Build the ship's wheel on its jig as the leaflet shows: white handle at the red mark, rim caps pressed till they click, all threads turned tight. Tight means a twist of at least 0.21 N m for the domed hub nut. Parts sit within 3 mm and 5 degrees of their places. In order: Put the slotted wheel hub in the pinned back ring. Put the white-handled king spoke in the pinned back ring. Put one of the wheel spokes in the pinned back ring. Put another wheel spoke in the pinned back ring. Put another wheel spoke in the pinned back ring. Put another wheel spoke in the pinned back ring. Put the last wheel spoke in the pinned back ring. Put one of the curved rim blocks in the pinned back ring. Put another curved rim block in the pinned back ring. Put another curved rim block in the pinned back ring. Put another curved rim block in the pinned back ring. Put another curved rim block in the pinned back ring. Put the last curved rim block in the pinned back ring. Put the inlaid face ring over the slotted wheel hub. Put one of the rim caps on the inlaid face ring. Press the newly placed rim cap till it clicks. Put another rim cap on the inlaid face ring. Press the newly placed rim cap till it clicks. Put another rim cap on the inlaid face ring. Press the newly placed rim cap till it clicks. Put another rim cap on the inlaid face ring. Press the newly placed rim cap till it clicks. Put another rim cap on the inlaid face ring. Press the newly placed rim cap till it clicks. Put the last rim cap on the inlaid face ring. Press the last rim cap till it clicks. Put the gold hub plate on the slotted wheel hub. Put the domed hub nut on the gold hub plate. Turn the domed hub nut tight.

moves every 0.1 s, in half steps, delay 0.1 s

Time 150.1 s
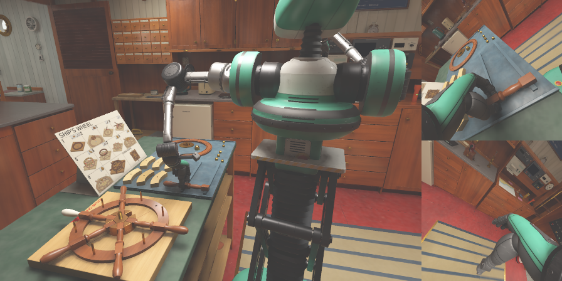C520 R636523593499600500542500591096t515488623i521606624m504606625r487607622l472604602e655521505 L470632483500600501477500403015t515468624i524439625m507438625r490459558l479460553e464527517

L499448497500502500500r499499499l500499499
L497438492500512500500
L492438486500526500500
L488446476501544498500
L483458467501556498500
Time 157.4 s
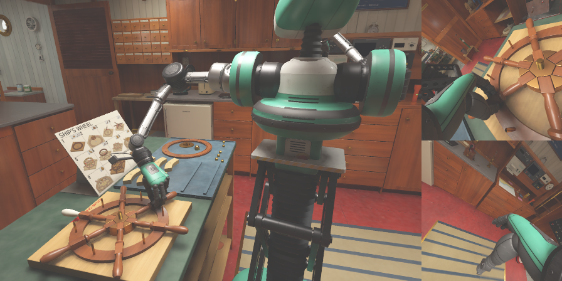C520 R636523593499600500542500591096t515488623i521606624m504606625r487607622l472604602e655521505 L449626442503600500428502569018t516470624i524437625m507437625r490457556l478459551e464527518

Lt500502500i500497500m500497500
L500500500t500503500
Lr500501502l500501501
Lt500502500i500499500r500502506l501502505
Li500499500m499499500r500501505l501501504
Lr500501503l501502504
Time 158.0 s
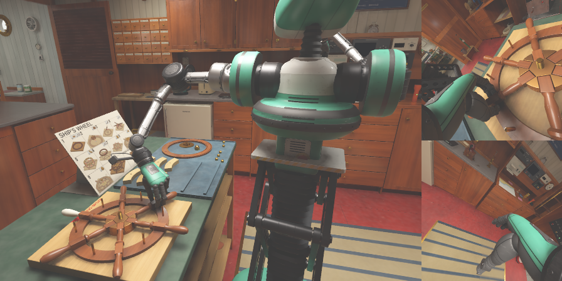C520 R636523593499600500542500591096t515488623i521606624m504606625r487607622l472604602e655521505 L449627443503600500428502569024t515473624i524434625m507434625r490459559l478460554e464527518

Lr500502504l500501504
hold
Ll500499503
Lr500500502l501500502
L500484500t500506500i500495500m500495500l501500501
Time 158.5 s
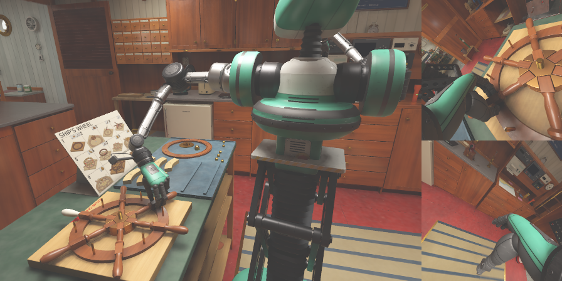C520 R636523593499600500542500591096t515488623i521606624m504606625r487607622l472604602e655521505 L449627443503600500428502569025t515473624i524433625m506433625r490461564l478461559e464527518

L499456502t500509500i500491500m500492500r500499501
L494432515500506500500r500499501
L487422538500520500500m500496500e540476563
L478438567502538501500
L469468595500556500500
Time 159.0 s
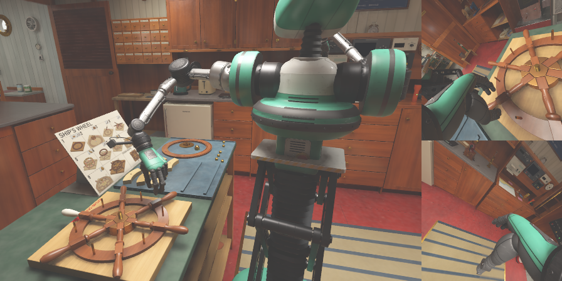C520 R636523593499600500542500591096t515488623i521606624m504606625r487607622l472604602e655521505 L447612448502600500435502576042t515482624i524424626m506425625r490460566l479461560e469523526

L466496609500566500500
L466504605500568500500
L467506597500570500500
L469508591502570501500
L472508588502570501500
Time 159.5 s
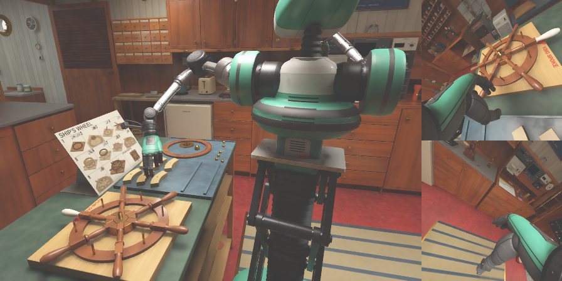C520 R636523593499600500542500591096t515488623i521606624m504606625r487607622l472604602e655521505 L438611475502600499491501600043t515482624i524424626m506425625r490460566l479461560e487515543

L474506584501568503500
L474504582501568503500
L473504580500570500500
L473506582500570500500
L473506582502570501500
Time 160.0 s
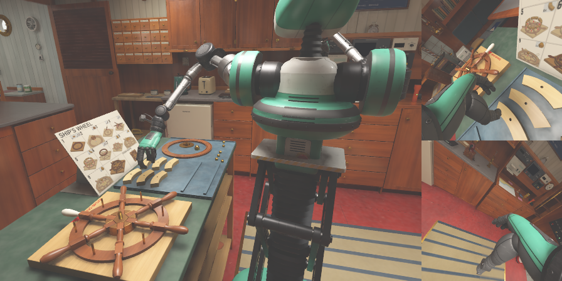C520 R636523593499600500542500591096t515488623i521606624m504606625r487607622l472604602e655521505 L431613497501600499553501585043t515482624i524424626m506425625r490460566l479461560e497507547

L474506582502570501500
L474506582502568501500
L473506586502568501500
L471506592502570501500
L469508595502568501500e458482464
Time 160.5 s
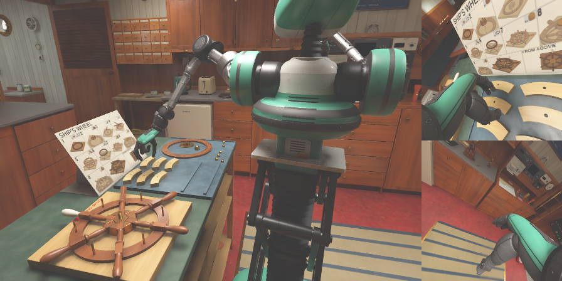C520 R636523593499600500542500591096t515488623i521606624m504606625r487607622l472604602e655521505 L424614520500600500593500536043t515482624i524424626m506425625r490460566l479461560e495499543

L466510598502566501500
L468514593500560500500
L472524583501548498500
L481536561503534499500
L488546530502520501500
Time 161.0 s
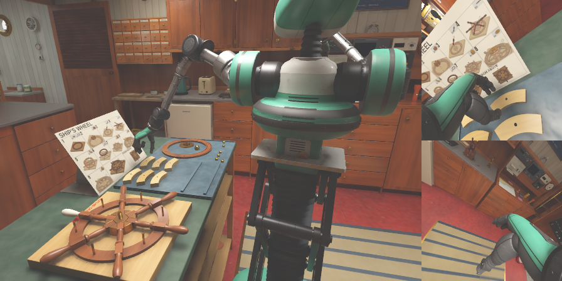C520 R636523593499600500542500591096t515488623i521606624m504606625r487607622l472604602e655521505 L416618545500600500599500483043t515482624i524424626m506425625r490460566l479461560e484499535

L495538509500510500500
L498518499
L501504498
hold
hold
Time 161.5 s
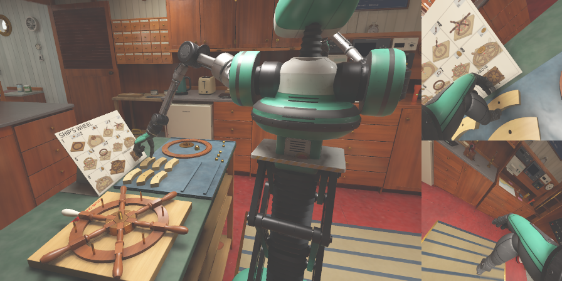C520 R636523593499600500542500591096t515488623i521606624m504606625r487607622l472604602e655521505 L415624547500600500597500476043t515482624i524424626m506425625r490460566l479461560e480505534

hold
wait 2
L500508500
L498518499502500501500
L498526499
L500530500
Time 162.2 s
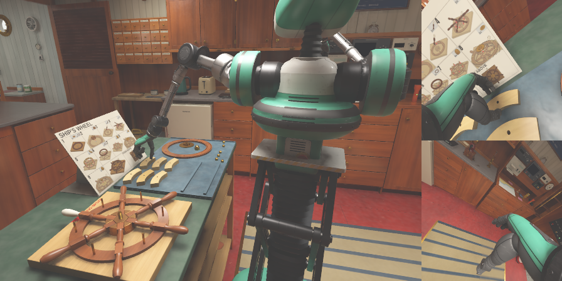C520 R636523593499600500542500591096t515488623i521606624m504606625r487607622l472604602e655521505 L415627547500600501597500476043t515482624i524424626m506425625r490460566l479461560e479507534

L500526500
L500520500
L501514498
L501510498
hold
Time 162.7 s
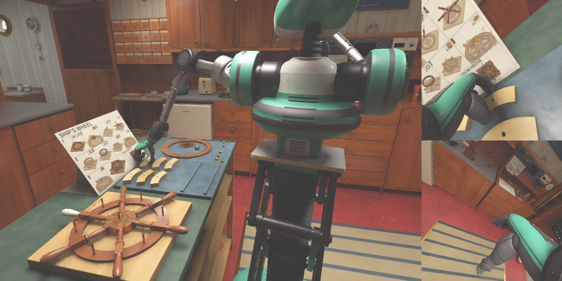C520 R636523593499600500542500591096t515488623i521606624m504606625r487607622l472604602e655521505 L415633547500600501597500476043t515482624i524424626m506425625r490460566l479461560e478512535

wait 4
L500498500
hold
hold
hold
Lt500494500i500505500m500505500
hold
Lt500494500i500505500m500505500
Lt500495500i500506500m500505500
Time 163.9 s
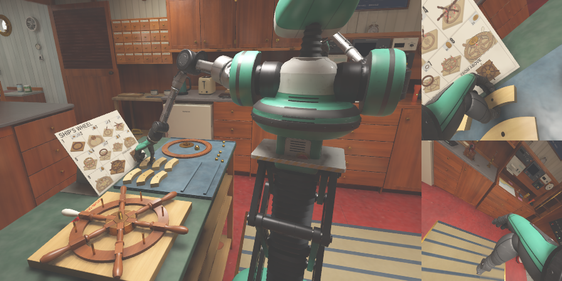C520 R636523593499600500542500591096t515488623i521606624m504606625r487607622l472604602e655521505 L415633547500600501597500476034t515478624i524428626m506429625r490460566l479461560e478513535

Lt500501500m500501500
Lt500497499i500502499m500502499
Lt501489497i499503498m500504498r500500498l500499498
Lt501481495i499506498m500507497r500500497l501500497
Lt501480495i499508498m500508497l501500497
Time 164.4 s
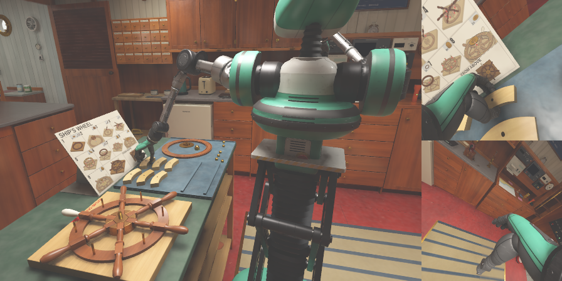C520 R636523593499600500542500591096t515488623i521606624m504606625r487607622l472604602e655521505 L415633547500600501597500476031t515476624i524431625m506431625r490460565l479461558e478513535

Lt501482495i499509498r500500497l501500497
Lt501483496m499509497r500500497
Ll500500498
Lr500500497l500500498
hold
Lr500499497l500499498
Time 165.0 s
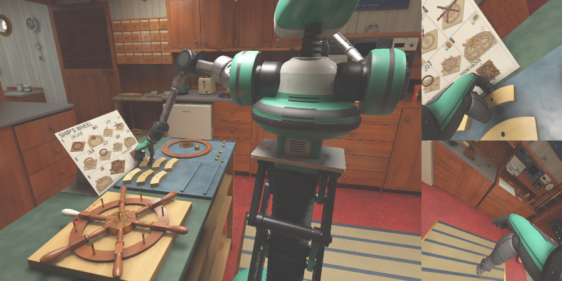C520 R636523593499600500542500591096t515488623i521606624m504606625r487607622l472604602e655521505 L415633547500600501597500476030t515475624i524431625m506431625r490460560l479461554e478513535

L500484500
L502456501e507460494
L503428493500496500500r500499499l500499499
L507412477500486500500
L513418449500474500500
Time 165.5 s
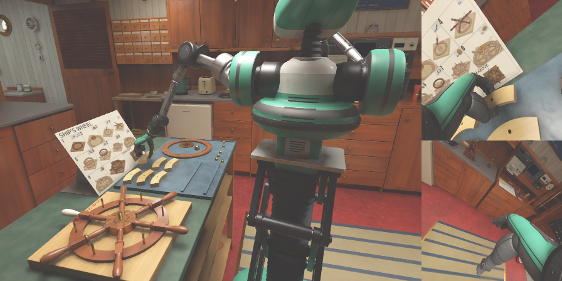C520 R636523593499600500542500591096t515488623i521606624m504606625r487607622l472604602e655521505 L415623546500600501598501479030t515475624i524431625m506431625r490459557l478459552e480505534

L520444415498462499500r499499499l500499499
L524470389498454499500
L525486379498448499500
L528494378501442498500e507494503
L528496378501438498500
